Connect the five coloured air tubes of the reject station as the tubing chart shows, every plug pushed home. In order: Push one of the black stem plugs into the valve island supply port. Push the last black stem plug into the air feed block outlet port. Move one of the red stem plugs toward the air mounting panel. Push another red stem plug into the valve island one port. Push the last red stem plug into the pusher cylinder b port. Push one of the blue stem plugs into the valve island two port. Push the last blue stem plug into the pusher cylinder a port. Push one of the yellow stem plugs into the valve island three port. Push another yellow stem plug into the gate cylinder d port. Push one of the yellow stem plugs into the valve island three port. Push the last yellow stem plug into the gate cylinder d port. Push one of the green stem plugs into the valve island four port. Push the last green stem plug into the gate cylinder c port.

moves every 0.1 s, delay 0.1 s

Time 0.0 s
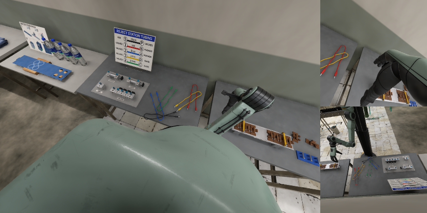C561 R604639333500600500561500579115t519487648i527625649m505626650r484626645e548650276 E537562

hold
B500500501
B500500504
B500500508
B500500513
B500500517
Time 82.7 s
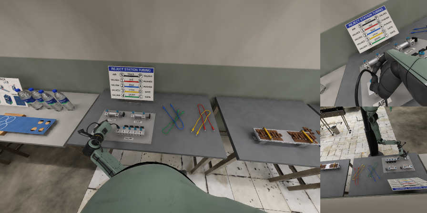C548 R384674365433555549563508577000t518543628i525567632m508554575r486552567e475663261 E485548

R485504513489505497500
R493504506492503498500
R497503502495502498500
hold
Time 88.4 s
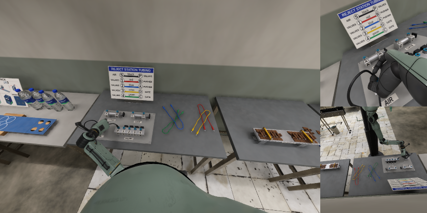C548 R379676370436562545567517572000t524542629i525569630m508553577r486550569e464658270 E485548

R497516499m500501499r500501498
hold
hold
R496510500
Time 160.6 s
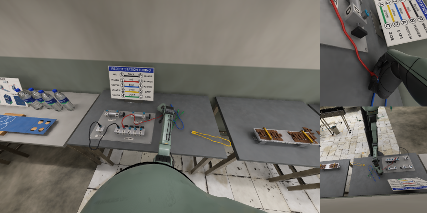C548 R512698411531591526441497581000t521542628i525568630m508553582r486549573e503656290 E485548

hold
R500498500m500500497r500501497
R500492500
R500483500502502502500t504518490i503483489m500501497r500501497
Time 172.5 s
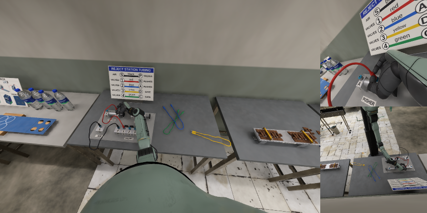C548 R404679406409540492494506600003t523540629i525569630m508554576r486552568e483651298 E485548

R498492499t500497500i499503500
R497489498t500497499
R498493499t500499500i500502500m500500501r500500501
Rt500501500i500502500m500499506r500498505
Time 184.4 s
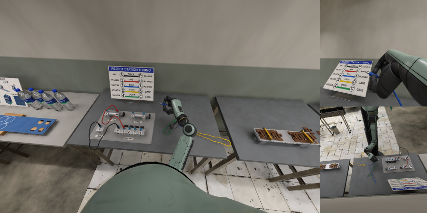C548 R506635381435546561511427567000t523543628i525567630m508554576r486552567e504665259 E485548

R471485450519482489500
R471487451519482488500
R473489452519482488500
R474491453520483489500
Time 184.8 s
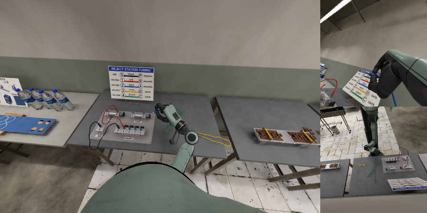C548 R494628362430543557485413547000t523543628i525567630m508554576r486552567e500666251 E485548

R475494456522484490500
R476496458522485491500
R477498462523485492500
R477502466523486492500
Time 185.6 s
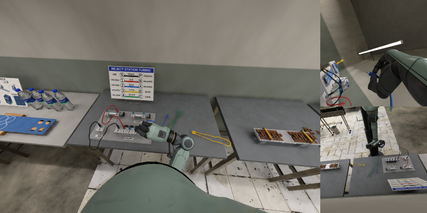C548 R469627327418528549452419467000t523543628i525567630m508554576r486552567e496666243 E485548

R462540526512493489500
R464540529514495487500
R469537532518496486500
R475533533521497485500
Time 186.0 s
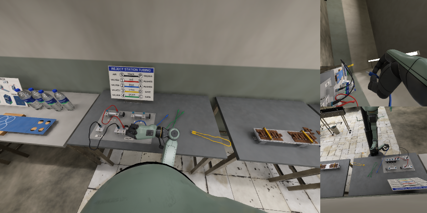C548 R453644337417531546446436446000t523543628i525567630m508554576r486552567e498666251 E485548

R482528534522497484500
R487525535523496484500
R489526535523496486500
R488530532520496488500
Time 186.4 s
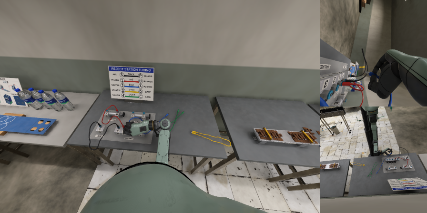C548 R444657352421531552439471426000t523543628i525567630m508554576r486552567e499664265 E485548

R488530523513497491500
R491526513506499495500
R495516505
hold
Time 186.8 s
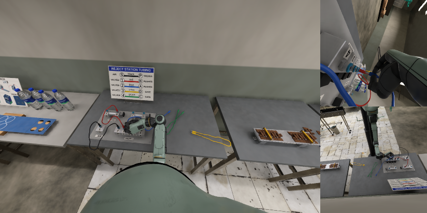C548 R439669363422529555441494419000t523543628i525567630m508554576r486552567e498663273 E485548

Rt502520488
Rt502517491i504483489m500500499r500501499
Rt501512494i503487492m500501498r500501498
R500500500t500509496i502490494r500501499
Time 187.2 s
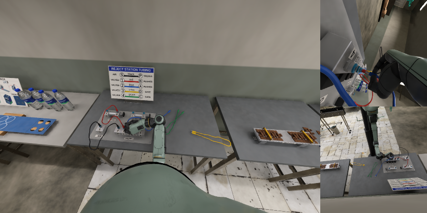C548 R439670363422530555441495420000t523542628i525567630m508554575r486552567e498663273 E485548

Rm499500500
Rm500499501r500500501
hold
R498501501499499496500
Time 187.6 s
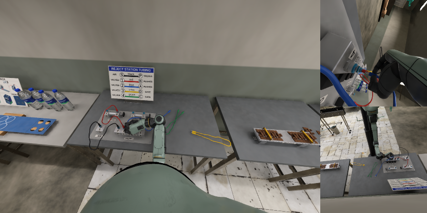C548 R439670363422530555441495420000t522542628i525567630m508554575r486553566e498663273 E485548

R496503503496499491500
R495504504495499488500m500500501r500499500
R496505502495499488500
R498505501495499491500t501512494i502488493
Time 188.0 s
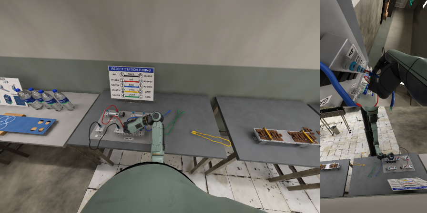C548 R437672364426543552441498419000t522542628i525567630m508554575r486552567e497662276 E485548

R499504501496500493500t501510495i502490494
R500502500498500496500
hold
R500500500
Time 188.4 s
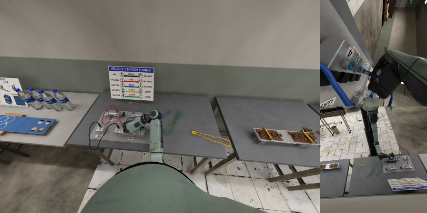C548 R437674364430552550442499419000t522542628i525567630m508554576r486552567e496661279 E485548

hold
hold
hold
R500500499
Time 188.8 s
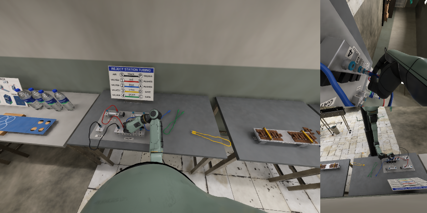C548 R437674364430552550442499419000t522542628i525567630m508554576r486552567e496661279 E485548

R500501498
R500502499
R500503500
R500503500
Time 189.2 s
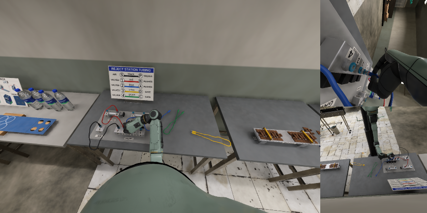C548 R437675364430552550442499419000t522542628i525567630m508554576r486552567e496661279 E485548

R500503500500500499500
R502503498498500498500
R504503497496500498500
R504503498t502512495i503488493
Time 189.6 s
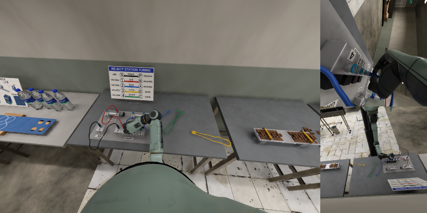C548 R438676364431553549442499419000t522542628i525567630m508554576r486552567e496661279 E485548

Rt502514493i503486491r500500501
Rt503517492i503483489
Rt503519490i501481487
Rt504518490
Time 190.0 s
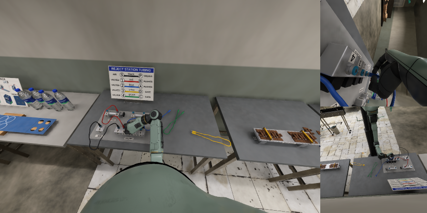C548 R439677363431555548442498419000t521542628i525567631m508554576r486552568e496661279 E485548

Rt504516492i504484489r500500499
R500501499t504517491i504483488
R500503499t504519489i504481486
R500505499t505522488i505479485
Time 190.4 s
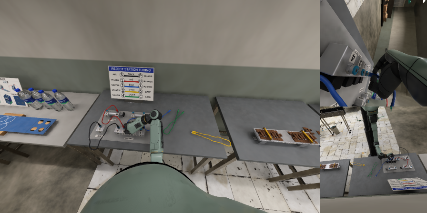C548 R439677363431555548442498419000t521542628i525567631m508554576r486552567e496661279 E485548

R500508499i505478484
R500511499
R500514499r500500501
R500514499
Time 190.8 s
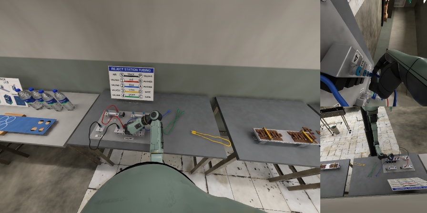C548 R438679363431554548442498419000t520543628i525567631m508554576r486552567e496661279 E485548

R500511500
R499511499
hold
R499509499
R499504499
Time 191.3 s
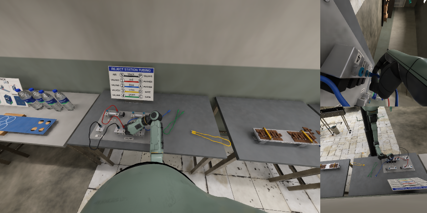C548 R438680364431554548442498419000t519543627i525567631m508554576r486552568e496661279 E485548

R499500499
R499497499
R499495499
Rt504520489i504481487
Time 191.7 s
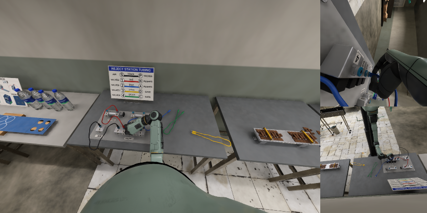C548 R439679363432555548442498419000t521542628i525567631m508554576r486552568e496661278 E485548

R500496499t504522487i505479485
hold
hold
R500500499t503518490i504483488
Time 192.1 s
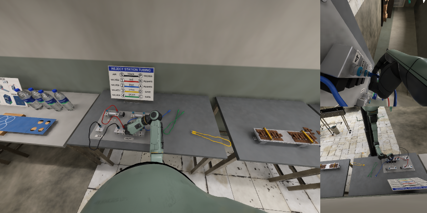C548 R439679363431555548442498419000t521542628i525566631m508554576r486552568e496661278 E485548

R500503499t501507497i501493496
R500502499t500499500i500500501
R501500499i500501500
R502498498t501499500
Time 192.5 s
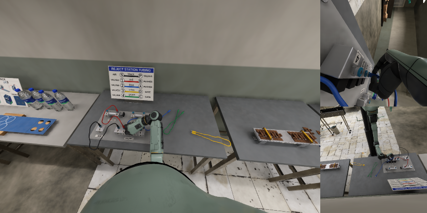C548 R439679363431555548442498419001t520541628i524567632m508554576r486552568e496661278 E485548

R504497497t501499500i500501499
R508494494t501498500i500503500
R512490492499501499500t500494500i499508500m500499503r500499503
R514485493495503497500t501493501i499509500m500498508r500498507
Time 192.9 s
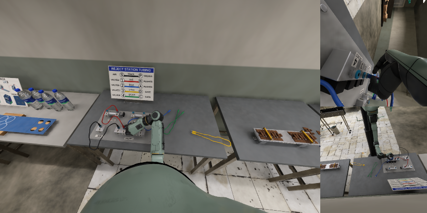C548 R442677361432555548441498419004t522539628i524570631m508554576r486552568e497661277 E485548

R513482496490506495500t500496500m500498509r500497508
R512483501485509492500t501500500m500499508r500498507
R511486504480512490500t500501500m500500506r500499505
R509488506479513490500
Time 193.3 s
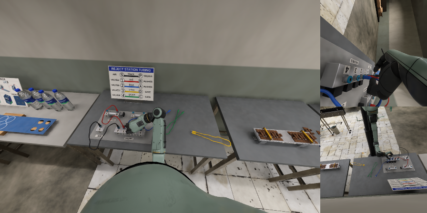C548 R448670359443570544432490427011t522535629i523577631m508552586r486548577e498661278 E485548

R508490507480514490500r500500502
R508490511481517490500m500501501
R507490514481518491500
R506491516482519492500
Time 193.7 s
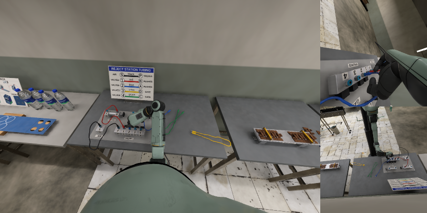C548 R453667363464588530415482451011t522535629i523578631m508552589r486548579e497658287 E485548

R506492518483520492500
R506493518484520492500
R507494518485521493500
R508495518485521493500
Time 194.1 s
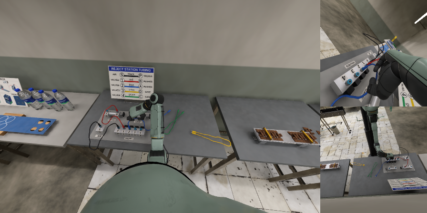C548 R456664370482598513403484484011t522535629i523578631m508553589r486548579e497653296 E485548

R508496518485521493500
R509498518486522493500
R510499518486522492500
R511500517487522492500
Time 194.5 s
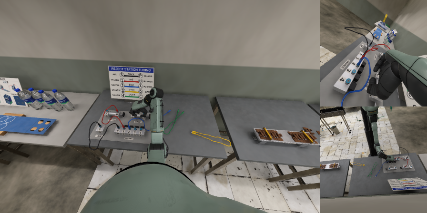C548 R461663377494600493402495520011t522535629i523578631m508553589r486548579e496648304 E485548

R511500517488522493500
R513501517488523493500
R514502516488523492500
R514502515489523492500
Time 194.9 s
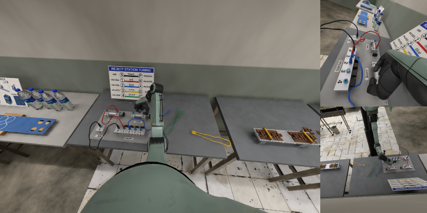C548 R467663384499596473415513551011t522535629i523578631m508553589r486548579e496643310 E485548

R515502515490523492500
R516502514491524492500
R516503513492524492500
R516503512492524492500
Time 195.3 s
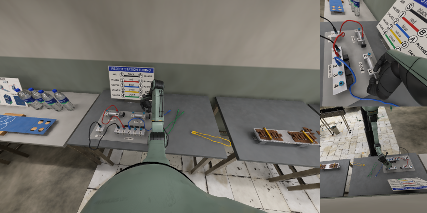C548 R473664390497591458442533574011t522535629i523578631m508553589r486548579e497639315 E485548

R516502512493525492500
R517502512494525491500
R517502511494525491500
R517501511495525492500
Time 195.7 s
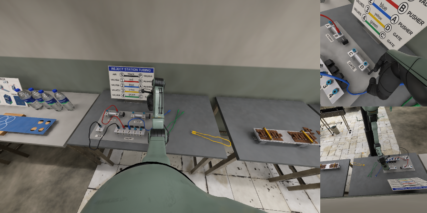C548 R481665395490586450479548585011t522535629i523578631m508553589r486548579e497635319 E485548

R517501511496525492500
R517502510497525492500
R516501509498525492500
R516501509499525491500
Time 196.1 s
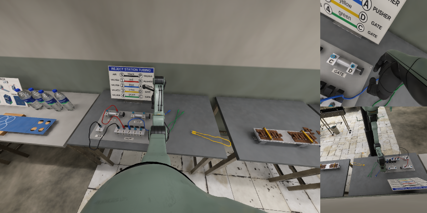C548 R488665400479584450519553582011t522535629i523578631m508553589r486548579e498632322 E485548

R516500508500525491500
R515500508501526491500
R514500508502526491500
R514500507503525491500
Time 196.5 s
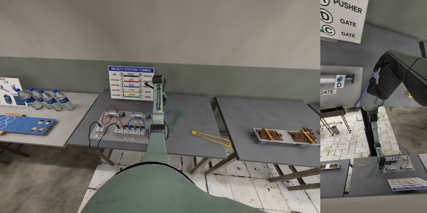C548 R495665404472587460556549567011t522535629i523578631m508553589r486548579e497631323 E485548

R513500506503525492500
R512501506504525492500
R511501505504523492500
R507500503502514494500
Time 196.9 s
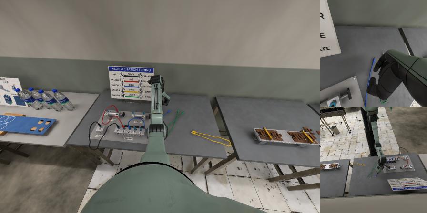C548 R501666408470593477583537541011t522535629i523578631m508553589r486548579e496630323 E485548

hold
hold
R500501499500500500500
hold
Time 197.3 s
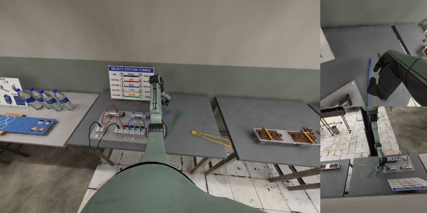C548 R502666408472594480588534535011t522535629i523578631m508553589r486548579e495630324 E485548

R500500500501502500500
R504500501503510497500
R508501502506520494500
R509501502507524492500
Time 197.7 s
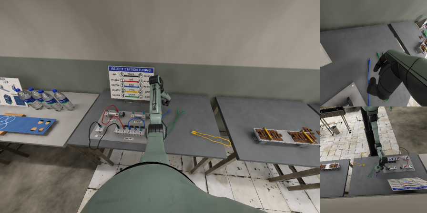C548 R503666409473595487592530525011t522535629i523578631m508553589r486548579e495630323 E485548

R509502502507525491500
R508503502508525491500
R507504501508524491500
R506505500508524491500
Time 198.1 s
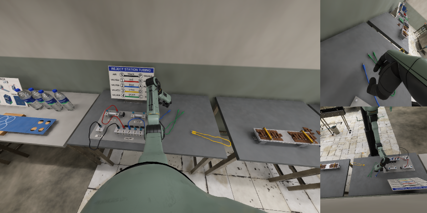C548 R508667410484598507598516491011t522535629i523578631m508553589r486548579e492631323 E485548

R505505499509524490500
R504506498510523490500
R504507497510523490500
R504508495511523489500
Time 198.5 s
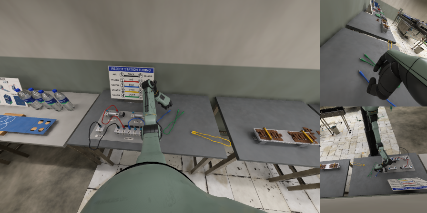C548 R511670411505597524590506457011t522535629i523578631m508553589r486548579e489631323 E485548

R503508495510521489500
R502510494507516492500
R502509495504510496500
R501506497501505498500
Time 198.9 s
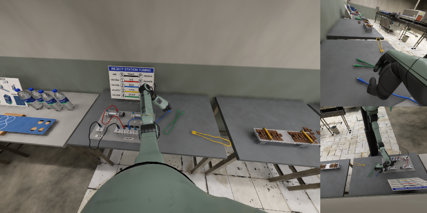C548 R513674409526591532575502434011t522535629i523578631m508553589r486548579e486630323 E485548

R500502499
hold
hold
R500502500
R500509500e500509500
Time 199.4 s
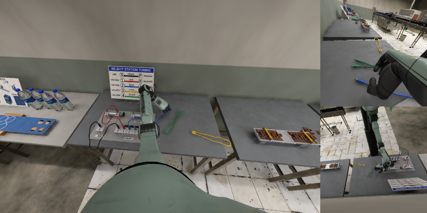C548 R513675408528591531573501432011t522535629i523578631m508553589r486548579e485629323 E485548

R500517500e500519500
R500522500e500523499
R500524500e500522499
R500524500e500521500
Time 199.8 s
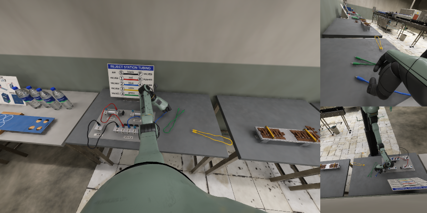C548 R513675408527591531573501432011t522535629i523578631m508553589r486548579e485631323 E485548

R500519500e500521500
R500511500e500517500
hold
hold
